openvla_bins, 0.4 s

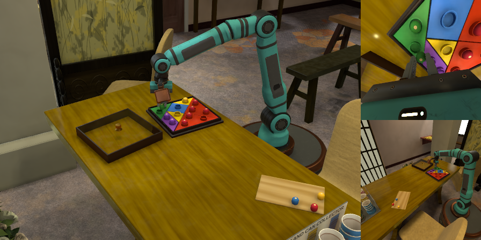R -95 -83 2007, 1 86 51, 100 -2 2, 25. Base. Camera 1041, 0 -86 -51

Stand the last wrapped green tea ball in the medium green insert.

122 129 137 128 128 128 53 128 128 128
